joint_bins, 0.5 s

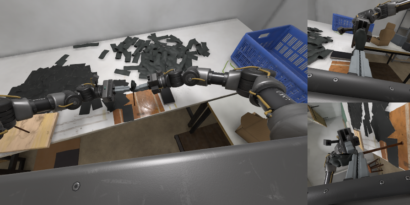R joints 61 29 -91 89 -13 23 -35, 520 32 140, -1 97 -26, 0 -26 -97, 2. L joints 61 39 -106 84 18 45 -116, 521 81 148, 0 -100 1, -100 0 0, 1. Torso joints 734. Base. Camera 118 -8 663, 51 -6 -86, -12 -99 0

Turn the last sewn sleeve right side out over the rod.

120 123 125 116 131 133 120 0 118 122 129 113 132 137 124 0 128 128 128 128
